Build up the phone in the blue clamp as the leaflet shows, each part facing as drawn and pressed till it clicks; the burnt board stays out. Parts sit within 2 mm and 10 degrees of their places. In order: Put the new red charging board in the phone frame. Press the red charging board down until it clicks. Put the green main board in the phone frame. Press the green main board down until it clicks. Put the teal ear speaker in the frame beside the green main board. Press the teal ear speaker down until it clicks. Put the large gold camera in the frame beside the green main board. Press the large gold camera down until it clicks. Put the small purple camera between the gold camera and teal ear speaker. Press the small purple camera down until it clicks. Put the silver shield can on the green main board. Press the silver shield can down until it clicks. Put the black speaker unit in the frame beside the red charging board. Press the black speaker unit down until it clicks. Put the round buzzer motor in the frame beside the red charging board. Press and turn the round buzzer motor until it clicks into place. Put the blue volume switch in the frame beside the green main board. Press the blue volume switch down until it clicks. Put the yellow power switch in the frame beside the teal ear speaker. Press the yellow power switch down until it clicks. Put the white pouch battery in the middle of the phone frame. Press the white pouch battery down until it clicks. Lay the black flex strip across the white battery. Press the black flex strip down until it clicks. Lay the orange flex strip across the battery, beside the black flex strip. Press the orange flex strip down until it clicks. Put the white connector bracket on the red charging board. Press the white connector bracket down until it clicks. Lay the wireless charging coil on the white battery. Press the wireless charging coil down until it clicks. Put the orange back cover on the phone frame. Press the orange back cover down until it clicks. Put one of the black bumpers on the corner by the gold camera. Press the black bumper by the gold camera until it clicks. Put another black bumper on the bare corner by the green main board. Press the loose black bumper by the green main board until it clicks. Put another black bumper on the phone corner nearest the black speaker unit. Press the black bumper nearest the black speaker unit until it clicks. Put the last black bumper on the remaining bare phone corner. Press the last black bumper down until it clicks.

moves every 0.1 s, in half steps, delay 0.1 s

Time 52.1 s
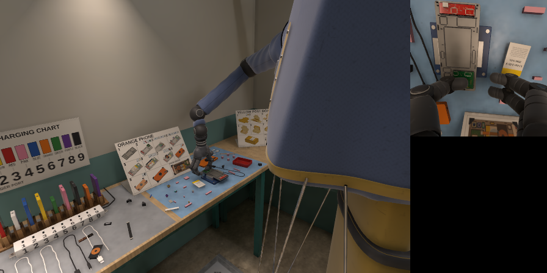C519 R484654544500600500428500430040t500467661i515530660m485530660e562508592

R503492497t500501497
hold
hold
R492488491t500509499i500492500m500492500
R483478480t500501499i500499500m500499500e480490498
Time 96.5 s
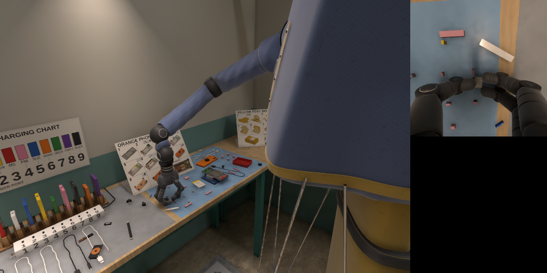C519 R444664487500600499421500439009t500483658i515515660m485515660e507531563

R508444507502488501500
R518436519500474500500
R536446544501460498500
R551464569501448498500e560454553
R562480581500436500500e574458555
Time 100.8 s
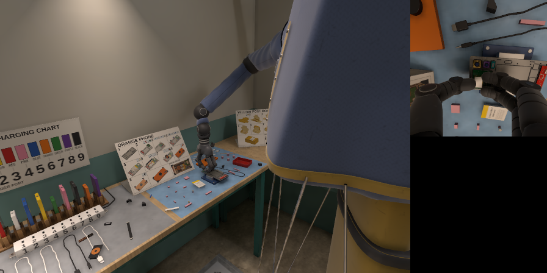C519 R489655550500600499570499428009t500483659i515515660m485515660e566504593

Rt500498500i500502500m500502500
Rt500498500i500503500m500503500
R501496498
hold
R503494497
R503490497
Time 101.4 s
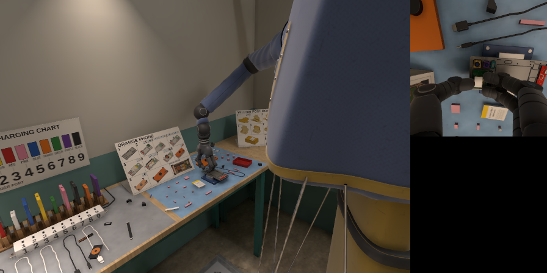C519 R489655550500600499570499428014t500481659i515517660m485517660e566504593

R507486492
R515488483
R517494480
R513500485
R508504491
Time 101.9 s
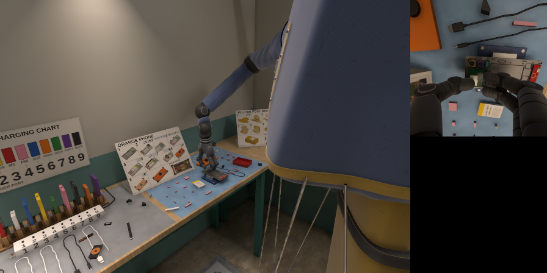C519 R491653548500600500570500428014t500481659i515517660m485517660e568504593

R504510495
R503514497
R501514496
R503514497
R504512495
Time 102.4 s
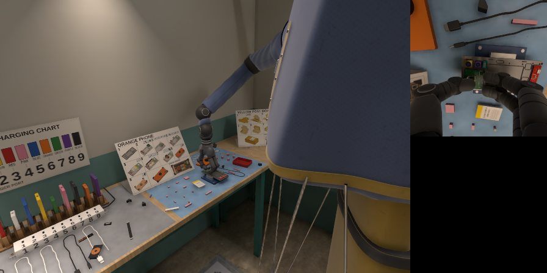C519 R491655548500600500570500428012t500483656i515517660m485517660e567505593

R504506495t500498504
R504498495t500497505
R504490495t500497505e497494500
R502480494t500497505
R501480496
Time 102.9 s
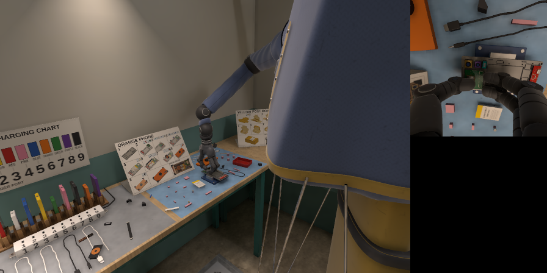C519 R492654547500600500570500428014t500481659i515517660m485517660e567503593

R503486497t500500499
Rt500502498
Rt500502498
Rt500501499
R495492493
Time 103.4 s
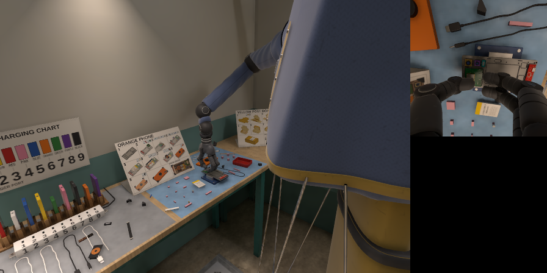C519 R492652547500600499570500428014t500481659i515517660m485517660e568503593

R485486484
R467482468
R446486450500504500500
R428490437501508498500
R414494425501512498500e394518476
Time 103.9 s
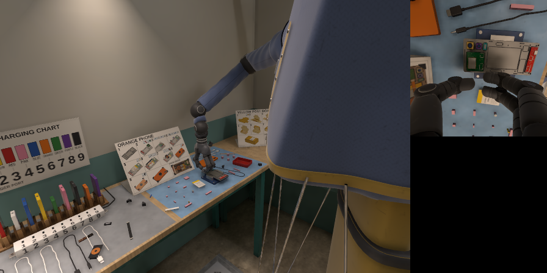C519 R481650538500600499568499426013t500481659i515517660m485517660e556505591

R410494418502514501500e387518468
R405494414502516501500
R409494415500516500500
R408494417500516500500
R408494417500518500500e396520449
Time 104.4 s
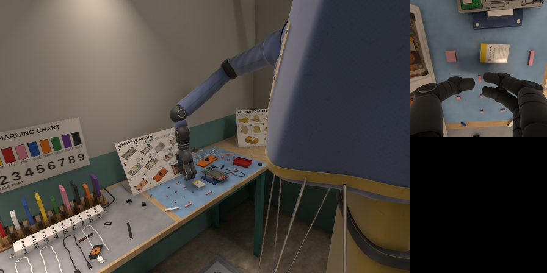C519 R457649517500600500557500418013t500481659i515517660m485517660e527510581

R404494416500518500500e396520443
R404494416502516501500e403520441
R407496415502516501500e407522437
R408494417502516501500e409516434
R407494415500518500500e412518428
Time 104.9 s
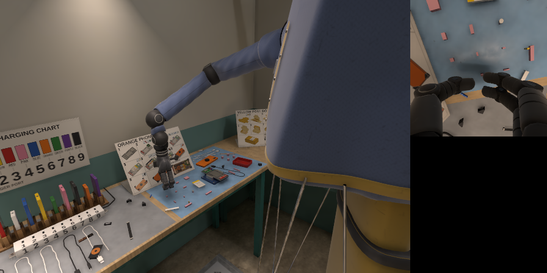C519 R432649496501600500543500410013t500481659i515517660m485517660e501515565

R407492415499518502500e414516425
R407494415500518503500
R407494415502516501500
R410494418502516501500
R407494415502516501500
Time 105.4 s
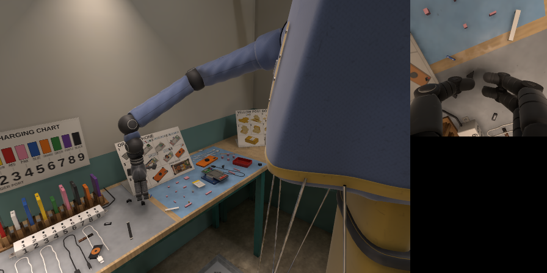C519 R408648475501600500529499404013t500481659i515517660m485517660e479519543

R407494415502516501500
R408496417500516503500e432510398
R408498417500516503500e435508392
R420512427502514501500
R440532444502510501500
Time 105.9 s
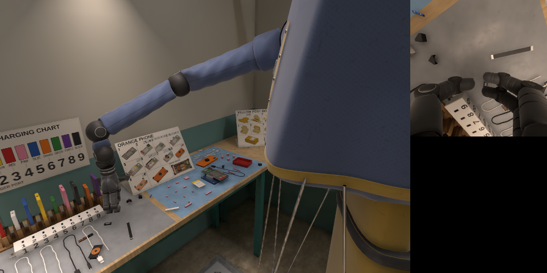C519 R384649454501600500515500401013t500481659i515517660m485517660e462522516

R465544467500506503500
R488542487
R498528499
hold
R503500500
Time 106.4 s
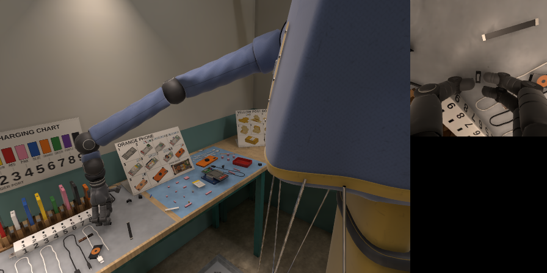C519 R379657450500600500512500401013t500481659i515517660m485517660e460527508

hold
hold
hold
hold
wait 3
R503502497
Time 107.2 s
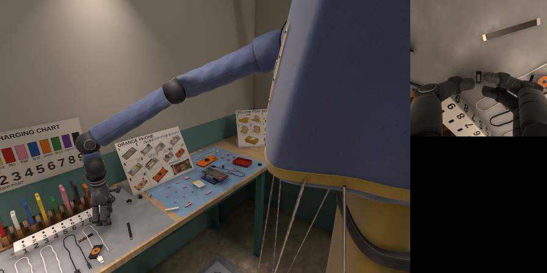C519 R379657450500600500512500401013t500481659i515517660m485517660e460528508

R503508497500498500500
R501510498
R500510497500498500500
R501510498
R503508497
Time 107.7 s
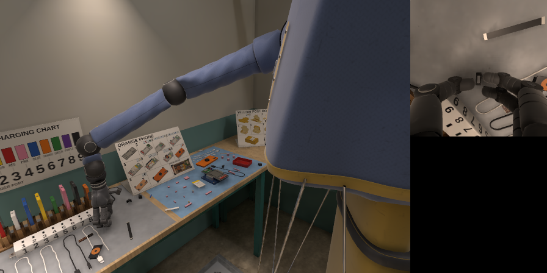C519 R379661450500600499514499401013t500481659i515517660m485517660e460529507

R501508498
R501508498
R501508498
R501504498
hold
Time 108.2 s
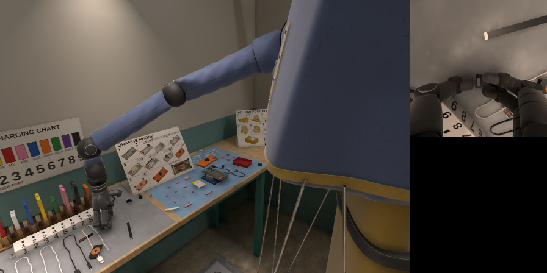C519 R379663450500600500514499401013t500481659i515517660m485517660e460531506

hold
Rt500503500i500497500m500498500
Rt500505500i500494500m500495500
hold
Rt500504500i500494500m500495500
Rt500499500i500499500m500495500
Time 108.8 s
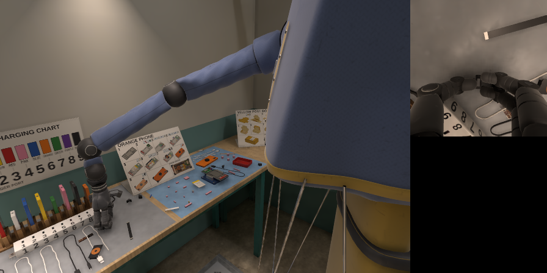C519 R379663450500600500514500401005t500485659i515513661m485513660e460531506

Rt500501498i500498498m500499499
Rt500503497i500497497m500498498
Rt500505497i500496498m500498498
Rt500505497i500496498
Rt500506497m500497498
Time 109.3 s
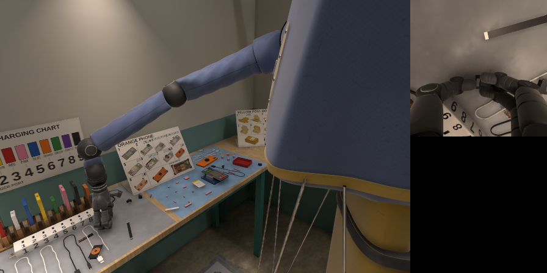C519 R379663450500600500514500401005t500485659i515512660m485512660e460531506

hold
hold
R501478498
R506458500
R520440510500496500500
R544436523500494500500e515460561
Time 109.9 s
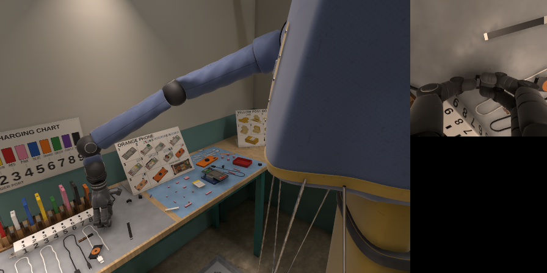C519 R379658450500600500514500401005t500485659i515512660m485512660e461527511

R575450545500490500500e534468588
R599472560501488498500e552482601
R614492568500486497500e564494604
R612496566500484497500
R615498566500482497500
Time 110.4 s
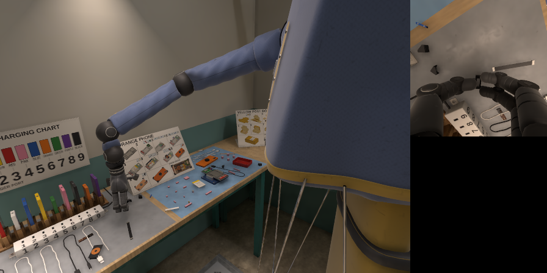C519 R401649464499600500524500403005t500485659i515512660m485512660e474521537

R615498566500482497500
R615496566500482497500
R614496568500484497500e581486584
R612496566498484499500e585486580
R612496566498482499500e590486576
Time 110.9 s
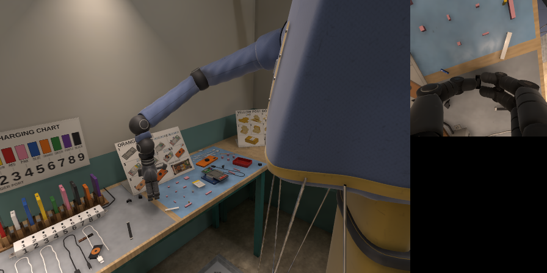C519 R430649482499600500539500408005t500485659i515512660m485512660e496518560

R612496566501482498500e593484573
R615496566501484498500e597484569
R613496565500484497500e602484566
R614496568500482497500e609482564
R612496566500482500500e615478561
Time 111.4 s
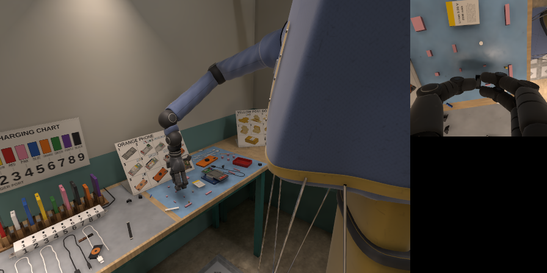C519 R460648500500600500553500415005t500485659i515512660m485512660e522513578

R611496565500484500500
R612496566501484498500
R611494565500484497500
R613494565498484499500
R611496565500486500500
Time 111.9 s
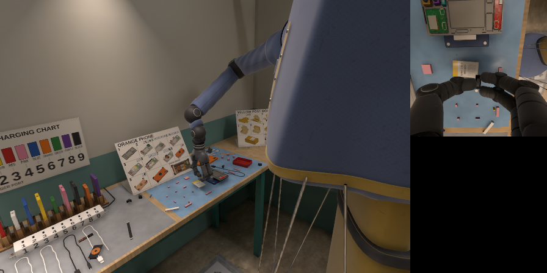C519 R488648517500600500565500424005t500485659i515512660m485512660e554507590

R596502557500490500500e615474521
R578510545500492500500
R547518528
R523524513
R506516502501500498500
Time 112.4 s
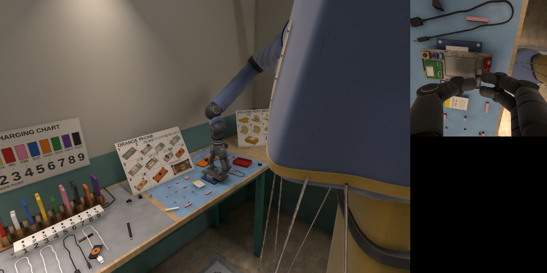C519 R508651529500600499571500429005t500485659i515512660m485512660e573504593

hold
hold
hold
hold
hold
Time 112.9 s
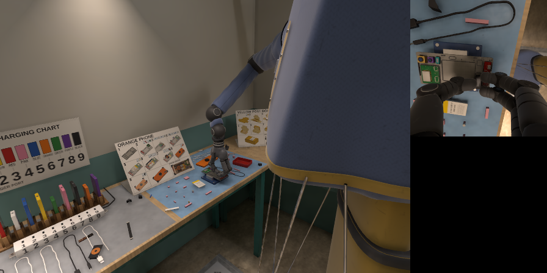C519 R509652530500600500570500429005t500485659i515512660m485512660e573505593

hold
hold
R500504494500502500500
R498510493
R500510494
R501502496
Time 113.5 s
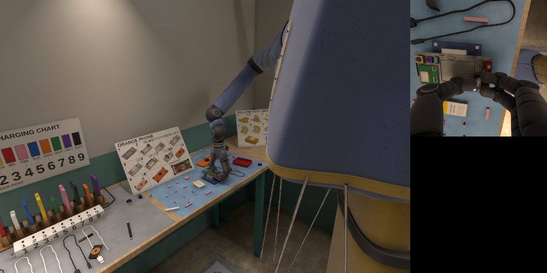C519 R508654529500600500570500428005t500485659i515512660m485512660e572506593

hold
hold
R501498498
R501500498
R501502498
R501502498
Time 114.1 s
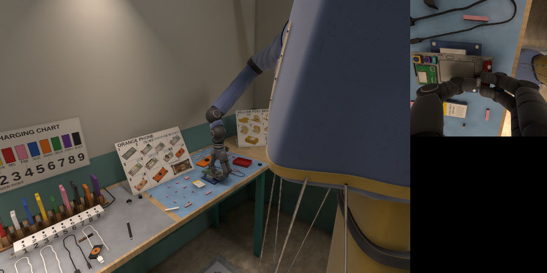C519 R508655529500600500570500428005t500485659i515512660m485512660e572506593

hold
hold
Ri500496499m500496498
hold
Rt500504497i500497499m500497498
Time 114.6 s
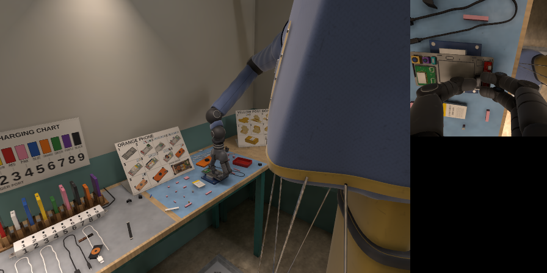C519 R508655530500600500570500428005t500485659i515512660m485512660e572506593

Rt500501499i500499499m500499499
Rt500499500i500501500m500501500
Rt500498500i500503500m500503500
Rt500498500
Rt500498500
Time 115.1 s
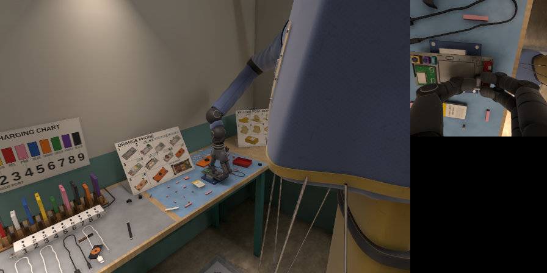C519 R508655530500600500570500428007t500484659i515513660m485514660e572506593

hold
R503494497
R504488495
R508486488498500499500
R514490481495500496500t500501500
R513496482494500495500
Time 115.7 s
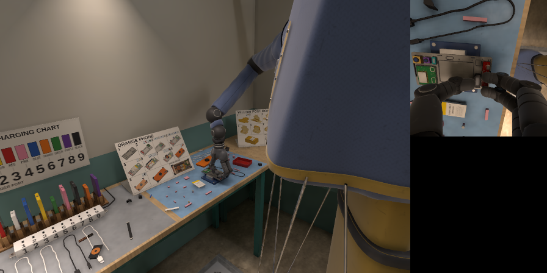C519 R509653528501600499570499428010t500482659i515515660m485515660e572506593

R509502489495500496500
R504510495497500497500
R503514497
R501514498
R503518497
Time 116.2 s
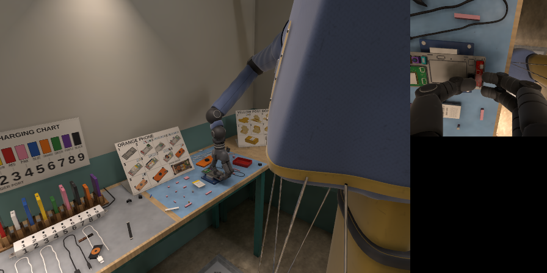C519 R511655527503600496570495428008t500485657i515515660m485515660e572507593

Rt500498503
Rt500497504
R504506495t500497505
R504496495
R504488495t500497506
